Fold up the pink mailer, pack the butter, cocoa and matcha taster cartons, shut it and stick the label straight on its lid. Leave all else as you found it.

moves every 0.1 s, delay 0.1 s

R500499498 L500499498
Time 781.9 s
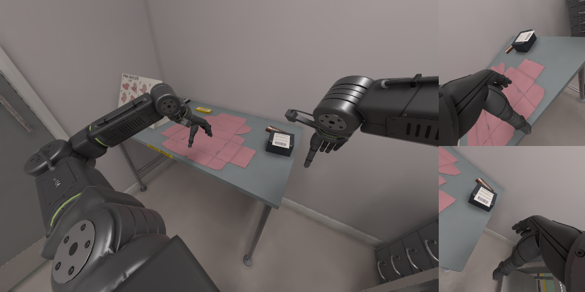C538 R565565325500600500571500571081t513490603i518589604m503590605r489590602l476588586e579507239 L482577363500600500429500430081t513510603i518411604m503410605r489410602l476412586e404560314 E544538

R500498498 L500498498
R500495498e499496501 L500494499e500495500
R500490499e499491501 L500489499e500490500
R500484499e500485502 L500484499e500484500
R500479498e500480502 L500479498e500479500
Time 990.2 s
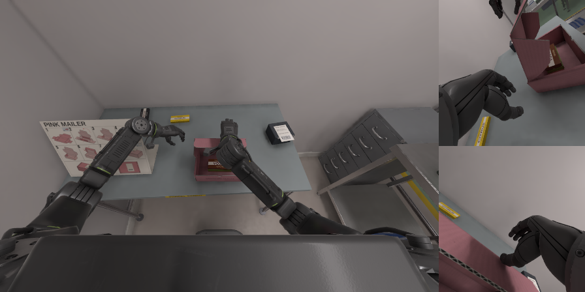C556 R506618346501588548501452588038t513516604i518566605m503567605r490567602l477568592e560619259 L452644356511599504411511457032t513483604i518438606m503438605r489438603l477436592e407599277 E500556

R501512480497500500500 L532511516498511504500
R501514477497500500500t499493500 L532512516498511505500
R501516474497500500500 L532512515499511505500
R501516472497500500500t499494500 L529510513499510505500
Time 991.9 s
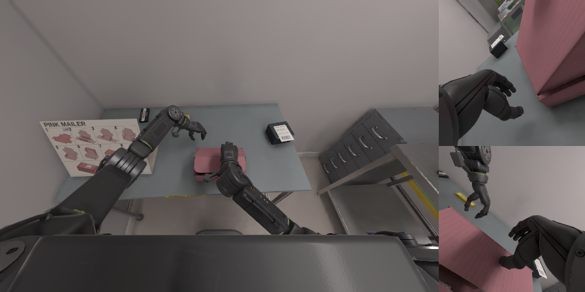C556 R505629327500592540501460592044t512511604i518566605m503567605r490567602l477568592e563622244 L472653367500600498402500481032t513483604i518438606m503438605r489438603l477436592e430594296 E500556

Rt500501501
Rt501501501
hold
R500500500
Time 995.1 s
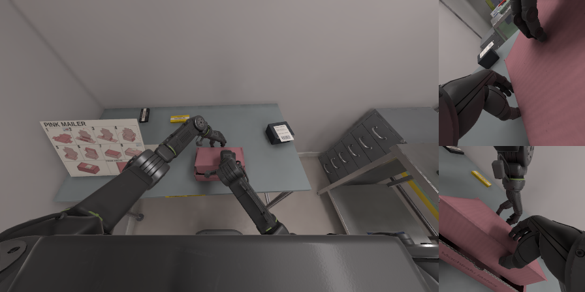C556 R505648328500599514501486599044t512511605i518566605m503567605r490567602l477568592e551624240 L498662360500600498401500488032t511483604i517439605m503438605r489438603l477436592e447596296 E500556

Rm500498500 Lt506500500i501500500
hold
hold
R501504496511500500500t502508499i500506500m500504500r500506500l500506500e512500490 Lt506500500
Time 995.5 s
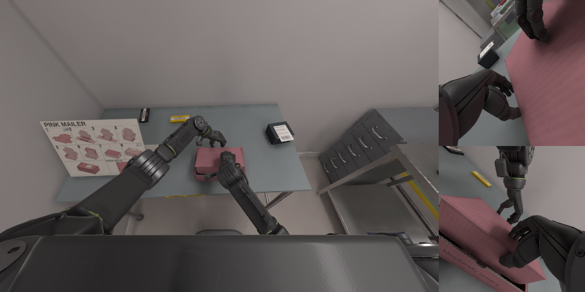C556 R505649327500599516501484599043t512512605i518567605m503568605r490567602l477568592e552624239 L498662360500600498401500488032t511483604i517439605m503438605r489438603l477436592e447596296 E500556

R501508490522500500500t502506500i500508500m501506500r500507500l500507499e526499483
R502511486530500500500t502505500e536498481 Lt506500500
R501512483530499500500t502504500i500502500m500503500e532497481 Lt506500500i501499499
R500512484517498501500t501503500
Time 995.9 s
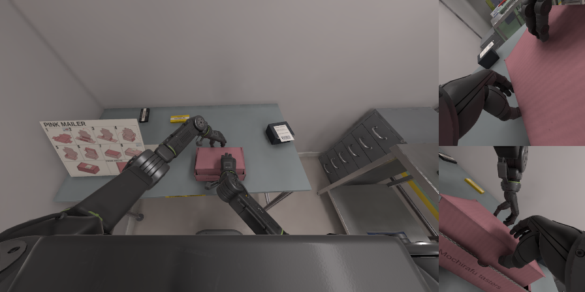C556 R506651325501593537502462593051t514511605i518574605m504574605r490574602l477573592e558623234 L498662360500600498401500488032t512483604i518439605m503438605r489438603l477436592e447596296 E500556

R499512486502498501500t501502500
R499512489491498500500t500499500m500499500 Li500499500
R499512491486499500500t500498500 Li499500501
R499511493486500500500t499494500m500499500 Lt501499500
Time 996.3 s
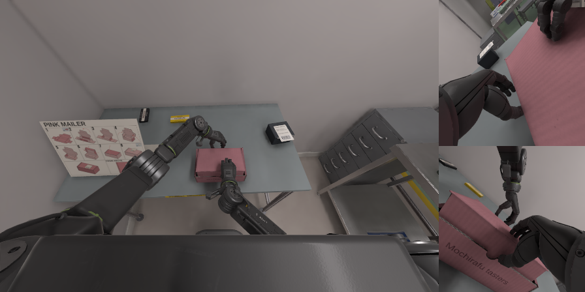C556 R506655321500591541500459591050t514512605i518575605m503575605r490574602l478573592e562623231 L498662359500600498401500488033t517484604i518438605m503438605r489438603l477436592e447596296 E500556

R499509495487500500500t498494500i500499500 Lt500499500
R500508496489500500500m500497500 Lt497499500
R500507497492500500500t499497500 L500499499t496500500
R500507498495500500500m500496500 L500498503500499500500
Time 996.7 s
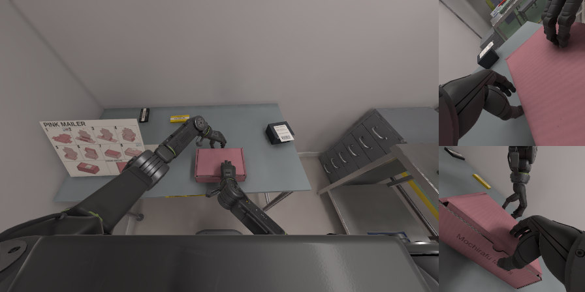C556 R505659319500596527500473596056t513506605i518574605m503576605r490574602l477573592e561623233 L498662359500600498401500488032t516483604i518438605m503438605r489438603l477436592e447596295 E500556

R500506499 L499496507t498500500
R500505499m500496500 L497489508501499500500
L494482506
R500501499 L490473503
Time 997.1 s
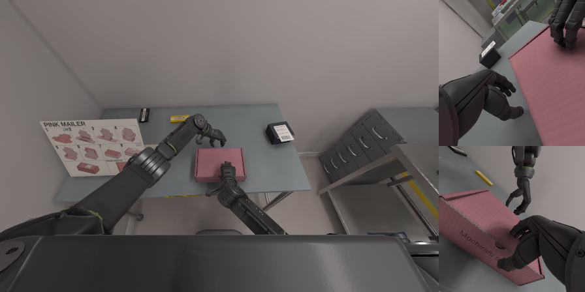C556 R505660319500597525500475597056t512505605i518574605m503574605r490574602l477573592e561623233 L498661362500600498401500487032t513483604i518438605m503438605r489438603l477436592e448595297 E500556

R500498499 L488468500
R500496499 L490474499
R500494499m500497500
R500491499m500501500
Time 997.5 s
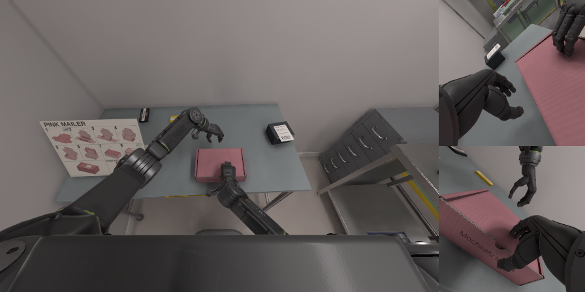C556 R505660319500597524500476597055t512505605i518574605m503571605r490574602l477573592e561623233 L494651363500600499401500487032t513483604i518438605m503438605r489438603l477436592e441595296 E500556

R501489499
R501490499m500502500
hold
hold
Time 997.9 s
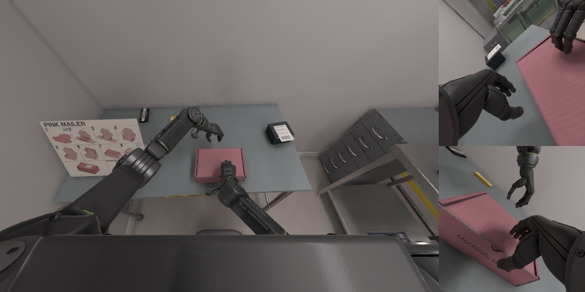C556 R505657319500597524500476597056t512505605i518574605m503573605r490574602l477574592e561623233 L494651362500600499401500487032t513483604i518438605m503438605r489438603l477436592e440595296 E500556

hold
hold
Rt500504500i500495500m500495500r500495500l500497500 L496493493500496499500
Rl500497500 L490488486500492498500
Rt500504500i500495500m500495500r500495500l499498499 L478486473501485497500e451520470
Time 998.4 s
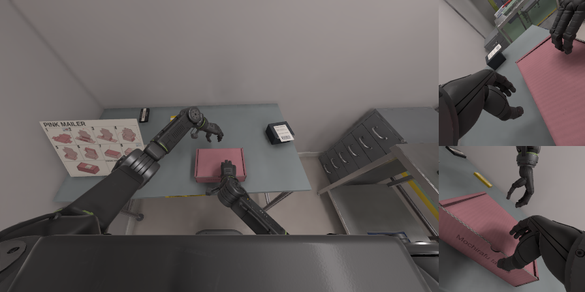C556 R505657319500597524500476597052t513507605i518571605m503571605r490572602l478571593e561623233 L493650362500600498401500485032t513483604i518438605m503438605r489438603l477436592e439595296 E500556

Rt500501500i500499500m500499500l499500499 L468488461502479495500
Rt500508500i500496500m500498500 L462491451502475494500
R500498499t500501500i500499500m500499500l500502499 L460493447502473494500
R508491501500499500500t500505500i500497500m500498500l500501499 L460493447503473494500
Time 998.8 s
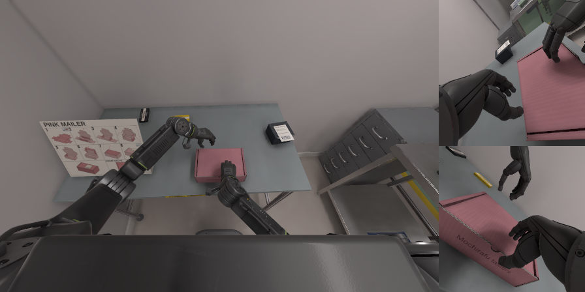C556 R506657319500597524500476597043t513512605i518567605m503568605r490568602l477569592e561623233 L483646350505600502408506462032t513483604i518438605m503438605r489438603l477436592e421603283 E500556

R519484504t500498500i500501500m500501500 L461493448503473494500
R536481508500497501500t500499500m500501500e534493506 L461493448504473494500
R551482512501497502500e549488506 L461493448504473495500e466500424
R561486514502496502500 L462493448505472496500
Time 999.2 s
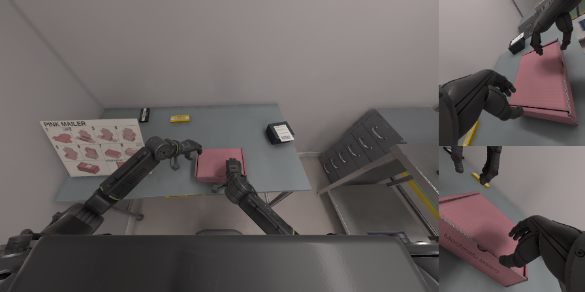C556 R515651322498597524498476597044t513512605i518567605m503568605r490568602l477570591e571621235 L468644332511599509428514433032t513483604i518438605m503438605r489438603l477436592e401607254 E500556

R566489515502496502500 L462493448505472496500
R568492515503496502500 L461493448505472497500
R568495515503496502500 L461494449505473497500
R567497516504497502500 L464494453505475498500
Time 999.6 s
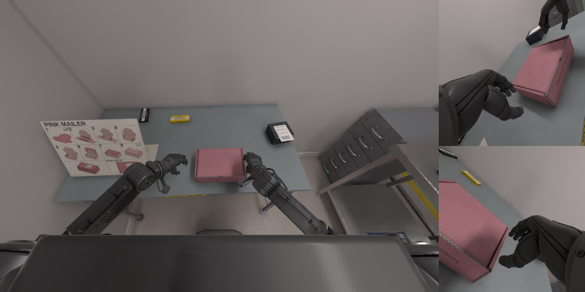C556 R537649327495596527494473596044t513511605i518568605m503568605r490568602l477570591e590613235 L455642315511598519453522414032t513483604i518438605m503438605r489438603l477436592e396604227 E500556

R567498516505497502500e549464498 L468495458505477499500
R567499516506498502500e543464497 L473496465504480500500
R567501516507498502500 L478497471503484501500
R567503516509499501500 L485499481502490501500
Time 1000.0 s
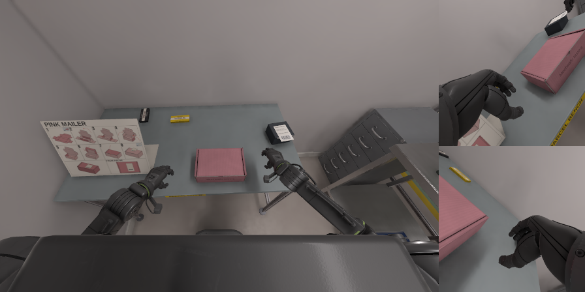C556 R556649332492595532492468594044t513511605i518568605m503568605r490568602l477570591e602604235 L446640305509596525473527408032t513483604i518438605m503438605r489438603l477436592e400601209 E500556

R566504517512501501500
R564507519516503500500
R561511522520506500500
R555517529524509498500
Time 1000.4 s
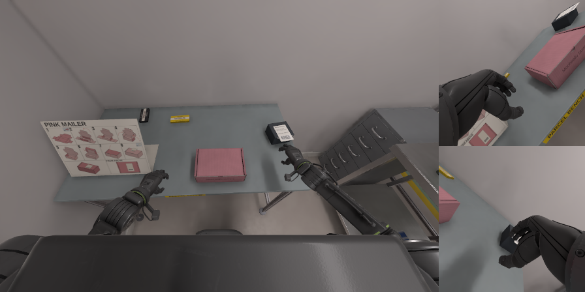C556 R578650338491589545493454589044t513511605i518568605m503568605r490568602l477570591e608598232 L443640301506596527478528406032t513483604i518438605m503438605r489438603l477436592e403599201 E500556

R546523534526511497500
R530526538522511497500
R514526540515509498500
R503521538509506499500
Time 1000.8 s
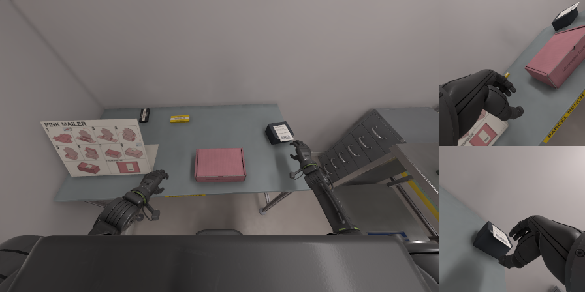C556 R594656351499574568500432574044t513511605i518568605m503568605r490568602l477570591e590613234 L443640301506596527478528406032t513483604i518438605m503438605r489438603l477436592e403599201 E500556

R499515533
R498508522
hold
hold
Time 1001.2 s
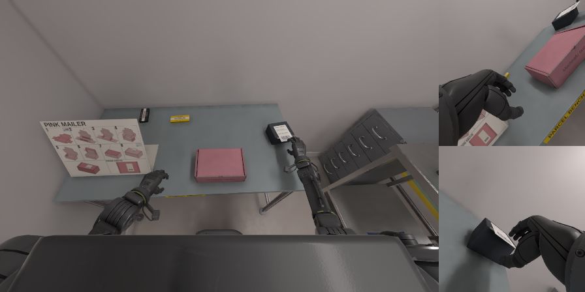C556 R595661360502570572502428570044t513511605i518568605m503568605r490568602l477570591e579617247 L443640301506596527478527406032t513483604i518438605m503438605r489438603l477436592e404599200 E500556

hold
hold
hold
hold
hold
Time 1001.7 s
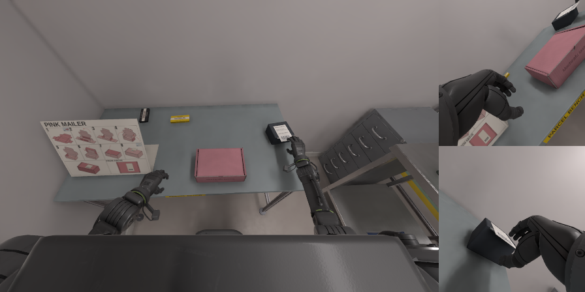C556 R594661361502570572503428570044t513511605i518568605m503568605r490568602l477570591e579618248 L443640301506596527478527406032t513483604i518438605m503438605r489438603l477436592e403599200 E500556

L499500499
hold
hold
L500500500
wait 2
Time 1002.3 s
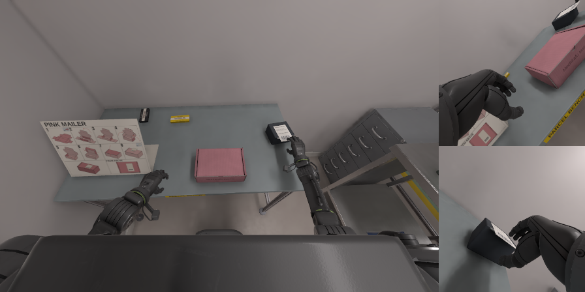C556 R594661361502570572503428570044t513511605i518568605m503568605r490568602l477570591e579618248 L443640302506596527478527406032t513483604i518438605m503438605r489438603l477436592e403599201 E500556

hold
R502500510501490500500t500505500i500495500m500495500r500495500l500493500
R504499520500481500500
R505499526500482500500t500505500i500495500m500495500r500495500l500494500
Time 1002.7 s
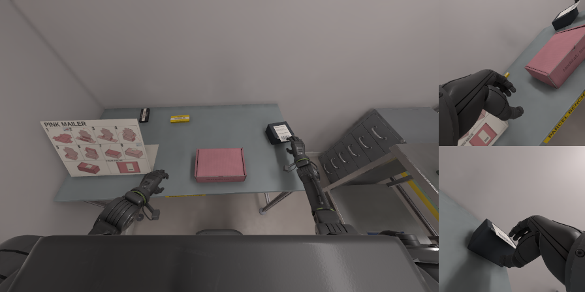C556 R594661364496569572496428569037t513514605i518564605m503564605r490565602l477565591e583615254 L443640302506596527478528406032t513483604i518438605m503438605r489438603l477436592e404600201 E500556

R504499524t500505500i500495500m500495500r500495500l500494500
R501499518t500505500i500495500m500495500r500495500l500494500
R498498511t500505500i500495500m500495500r500495500l500495500
R498498505t500505500i500495500m500495500r500495500l500495500
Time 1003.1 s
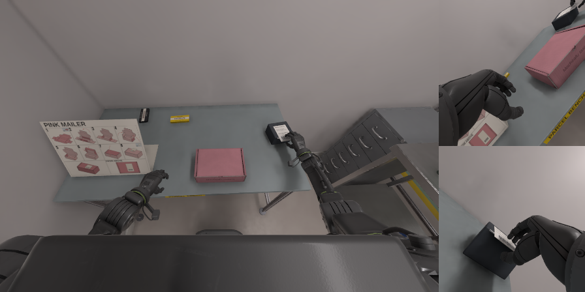C556 R595661370489569571490428569027t513519605i518559605m503559605r490560602l477559591e585610262 L443640301506596527478527406032t513483604i518438605m503438605r489438603l477436592e403600200 E500556

Rt500505500i500495500m500495500r500495500l500495500
Rt500505500i500495500m500495500r500495500
Rt500506500i500494500m500495500r500495500l500496500
Rt500506500i500494500m500495500r500495500l500496500
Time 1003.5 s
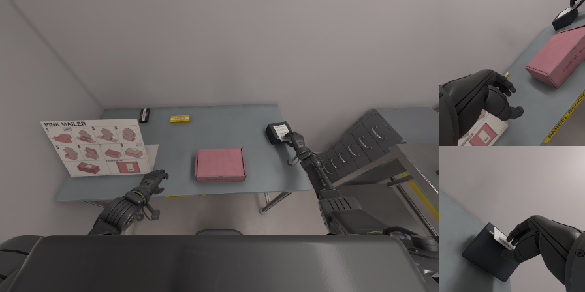C556 R595661372489570571490428569014t513526605i518552606m503552605r490553602l477553591e584610265 L443640302506596527478527406032t513483604i518438605m503438605r489438603l477436592e403600201 E500556

Rt500506500i500494500m500495500r500495500l500496500
R500499499t500506500i500494500m500495500r500495500l500496500
Rt500507499i500499499m500499499r500495500l500496500
Rt500504499i500496499m500498499r500493500l500494500
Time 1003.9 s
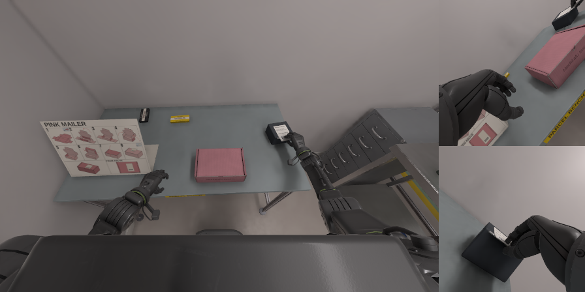C556 R595661372489569571490428569006t513530605i518548606m503549606r490546602l477548591e585610265 L443640302506596527478528406032t513483604i518438605m503438605r489438603l477436592e403600201 E500556

Rt501508497i500493498m500496498
Rt501508497i500493498r500498499
R500501500t501510497r500497499l500498500
R500499501i499494498m500497499
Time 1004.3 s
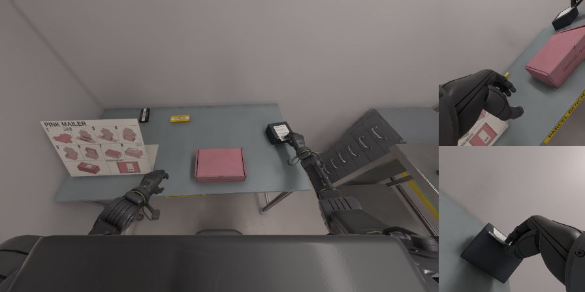C556 R595660372489569571490428568003t513532604i518547606m503548605r489545603l477543591e585610265 L443640302506596527478528406032t513483604i518438605m503438605r489438603l477436592e404600201 E500556

R499495502t501509497i499493498r501497499
R499491504t501509497i499492497m500496499r501496498
R499487506t501509497r501496498
R498482508t501510497i499492497
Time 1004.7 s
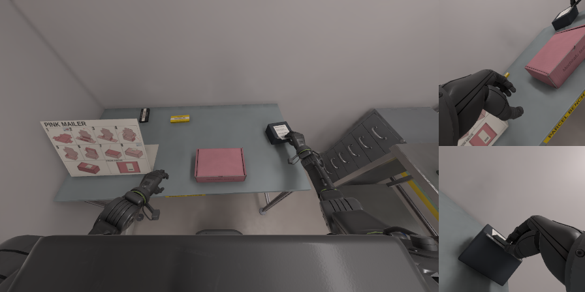C556 R595659373489569571490428569000t513535604i518544605m503545605r490544602l477542591e585610265 L443640302506596527478528406032t513483604i518438605m503438605r489438603l477436592e403600201 E500556

R498479509t501511496i499494498m501498499
R498474510
R497470509t501509496i500493497
R494461504500501499500m500497498r500501500
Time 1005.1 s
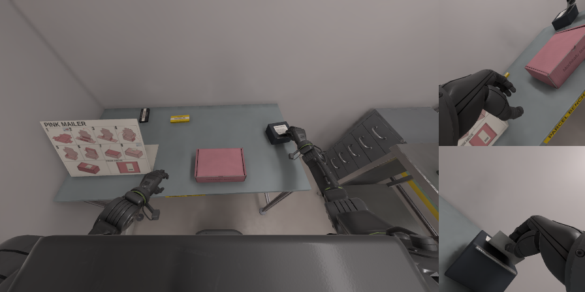C556 R594650376489570571490428569000t513536603i517544605m504546605r490541601l477542592e589608263 L443640302506596527478527406032t513483604i518438605m503438605r489438603l477436592e403600201 E500556

R488454497499503498500t501508497m500496498r500501500
R478454487498505497500
R468458479498507496500
R460467473498509495500
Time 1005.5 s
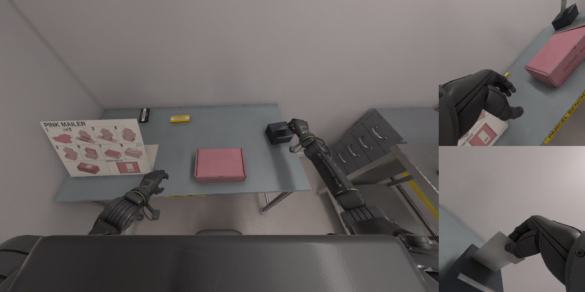C556 R590638375494571570491430571000t513536603i518544605m504545605r490542601l477542592e596605257 L443640301506596527478527406032t513483604i518438605m503438605r489438603l477436592e403599200 E500556

R455475471498510494500e502506476
R452482470497510494500e493510479
R451487469498509495500e486514482
R451491468498508496500
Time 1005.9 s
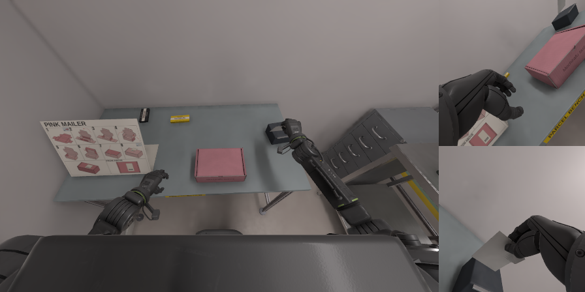C556 R574629364508574567495433574000t513536603i518544605m504545605r490542601l477542592e596608247 L443640302506596527478527406032t513483604i518438605m503438605r489438603l477436592e403600201 E500556

R451494467499508496500
R451496467499507496500
R451496468500506497500
R451497468500504498500e466518483
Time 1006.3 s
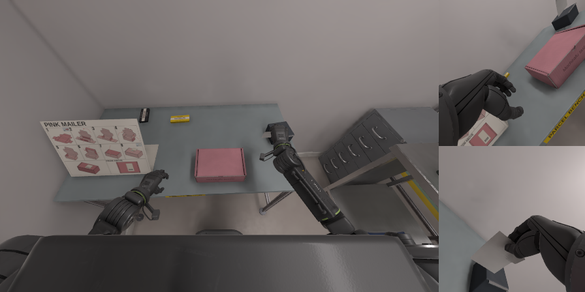C556 R557628354517574565499434575000t513536604i518544605m504545605r490542601l477542592e586615241 L443640302506596527478527406032t513483604i518438605m503438605r489438603l477436592e403600201 E500556

R452497468501503499500e466516482
R452497468502502500500e467514481
R452497469503501501500
R451497470505499503500
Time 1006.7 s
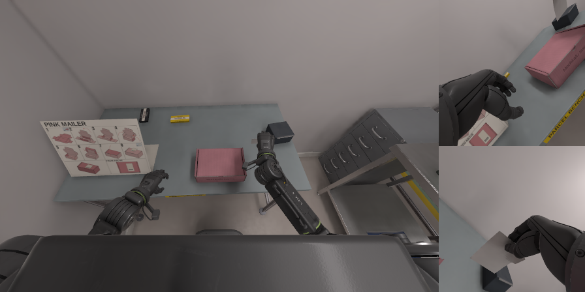C556 R541627344519573566501433574000t513536604i518544605m504545605r490542601l477542592e575620235 L443640302506596527478527406032t513483604i518438605m503438605r489438603l477436592e404600201 E500556

R451498470505497503500
R451498472507495504500
R450499473507494505500e476503481
R449503478508493506500e486502492
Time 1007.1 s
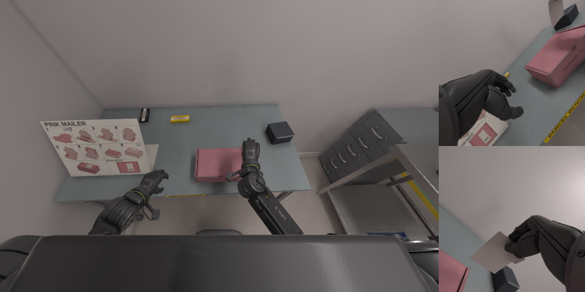C556 R527626336515569570500429570000t513536604i518544605m504545605r490542601l477542592e567622229 L443640302506596527478528406032t513483604i518438605m503438605r489438603l477436592e404600201 E500556

R449507483509491506500e493501504
R456512495508491506500e495502513
R466517506507492505500e498502522
R479519515505494504500e502501529
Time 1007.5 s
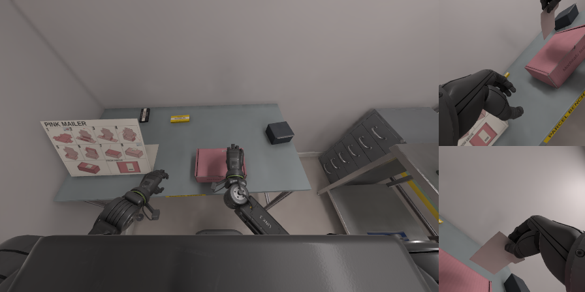C556 R510628332504563578500422563000t513536604i518544605m504545605r490542601l477542592e563623229 L443640302506596527478528406032t513483604i518438605m503438605r489438603l477436592e404600201 E500556

R489517517e503500527
R496511513
hold
R500502501
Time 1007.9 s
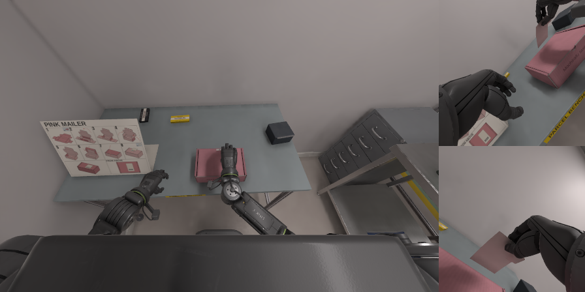C556 R506633337499560580499420560000t513536604i518544605m504545605r490542601l477542592e563623237 L443640302506596527478527406032t513483604i518438605m503438605r489438603l477436592e404600201 E500556

hold
hold
Rt500508497m500496497
R501501500 L501499505500502500500t500499500i500501500r500503499l500503500
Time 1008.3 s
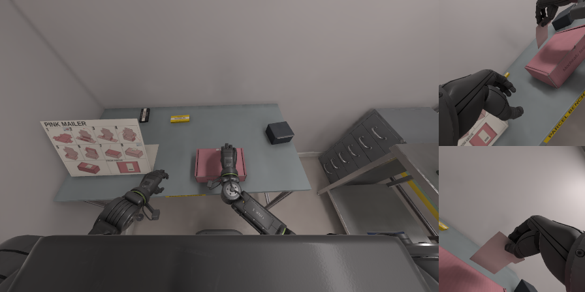C556 R505634337499560580499420560000t513536604i518544605m504545605r490542601l477542592e563623238 L443640302506596527478528406032t513483604i518438605m503438605r489438603l477436592e404600201 E500556

R501504499502500500500 L501498516499507500500t500491498i500505499m500503499
R501509498504501500500 L501497530498513500500t500498500i500503500m500502500
R501514498505502501500 L500496545498520501500t500494499i500504499r500501500
R501516498505502501500 L499495554498524501500t501486496i500508498m501504499e451480584
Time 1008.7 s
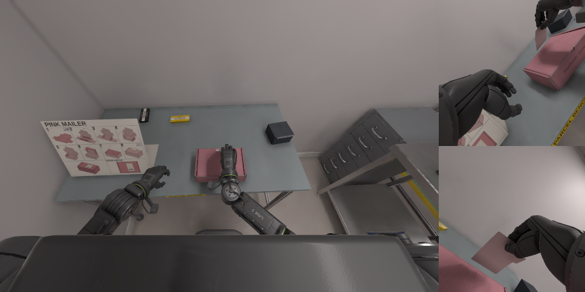C556 R505635337499558581499419558000t513536604i518544605m503545604r490542601l477542592e563623238 L444640308509596525470526408025t513478604i518441605m503440605r489441602l477439592e398600208 E500556

R501515499 L498494560497526502500t500499500i500501500m500501500e457473590
R501513497 L499493561497526502500t500506502i500497501e470472588
R502511494 L500493561497526502500t499510503m500499501e485477583
R502511490 L508495556497527503500e502491574
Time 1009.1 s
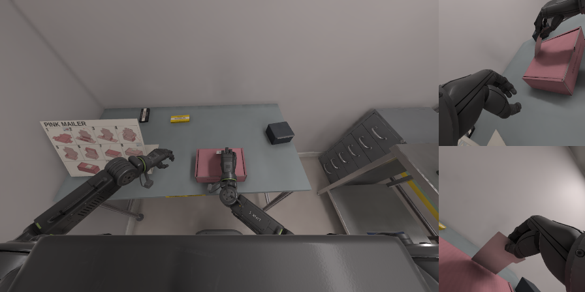C556 R506641336500555583501417555000t513536604i518544605m503545604r490542601l477542592e563623238 L445639329513598517441522423024t513478604i518442605m503441605r489441602l477439592e384591243 E500556

R502511488499500500500 L522498549497527504500
R501513487498500500500 L538503536496527505500
R501514486497500500500 L551508523495524506500
R502517486496500500500 L558511513495521507500
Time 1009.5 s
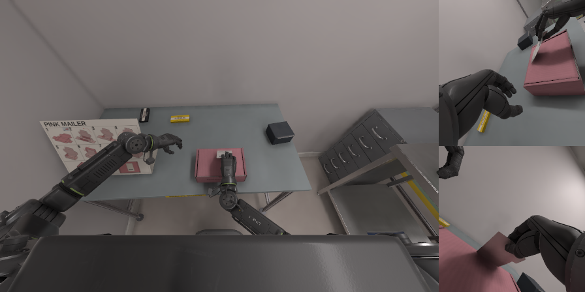C556 R506644332500556583501417556000t513536604i518544605m503545604r490542601l477542592e563623236 L452640342513599510421516440026t513480605i518442605m504441605r489441602l477439592e389593259 E500556

R502518486495500500500 L561513507496519507500
R502518488495500500500 L558513504497518507500
R501517491494500500500 L553512502497516507500
R501515494495500500500 L545510502498513506500
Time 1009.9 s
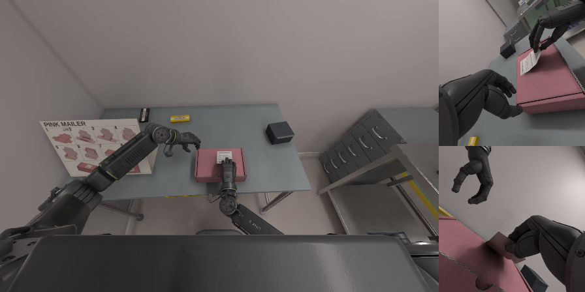C556 R506651328500561579501421561000t513536604i518544605m503545604r490542601l477542592e563623233 L473645345505600502408505461026t513480605i518442605m504441605r489441602l477439592e406599277 E500556

R500514497495500500500 L537508501499511505500
R500510499 L527506501499508504500
L516503500
hold
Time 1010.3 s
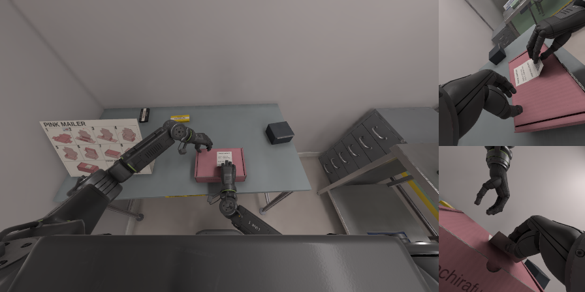C556 R506655327500564577501423564000t513536603i518544605m503545604r490543601l477542592e562623233 L482647345500600500404500470026t513480605i518442605m504441605r489441602l477439592e413600282 E500556

hold
hold
L510500500
L521501500
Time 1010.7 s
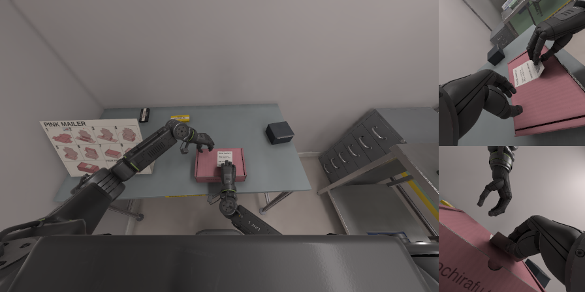C556 R506655328500565576501424565000t513536604i518544605m503545604r490543601l477542592e562623233 L484648345500600500404500471026t513480605i518442605m504441605r489441602l477439592e415600283 E500556

Rt500507497m500497499 L536502500
L547504500
L551510501
L548518500501500500500
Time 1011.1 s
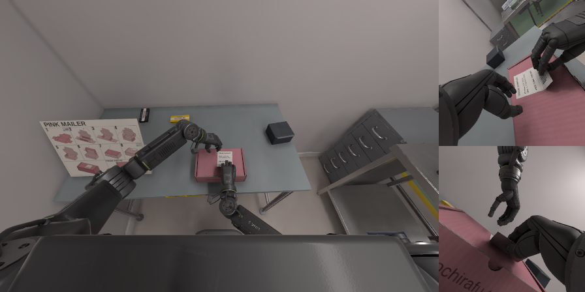C556 R506655327500565576501424565000t513535603i518544605m503545604r490543601l477542592e562623233 L497650345500600499404500471026t513480605i518442605m504441605r489441602l477439592e425602287 E500556

L533521500
L517520499
L505516499
L500512499
